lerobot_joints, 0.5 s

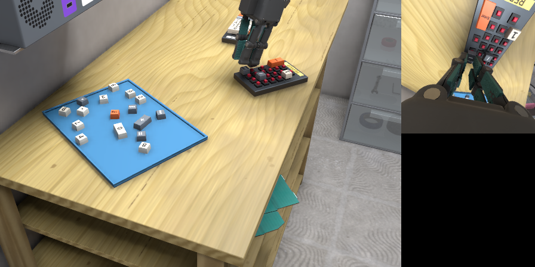R joints 154 41 -16 101 -21 -37 -61, 672 -593 66, 20 17 -97, -65 76 0, 15. Torso joints 546. Camera 555 317 539, 19 -77 -61, -97 -25 1
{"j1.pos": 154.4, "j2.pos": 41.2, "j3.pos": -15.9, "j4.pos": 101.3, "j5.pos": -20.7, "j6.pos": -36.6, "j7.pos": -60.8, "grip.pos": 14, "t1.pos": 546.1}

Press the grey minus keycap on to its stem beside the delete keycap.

{"j1.pos": 153.6, "j2.pos": 41.5, "j3.pos": -15.8, "j4.pos": 101.7, "j5.pos": -20.8, "j6.pos": -35.2, "j7.pos": -60.6, "grip.pos": 5, "t1.pos": 546.1}
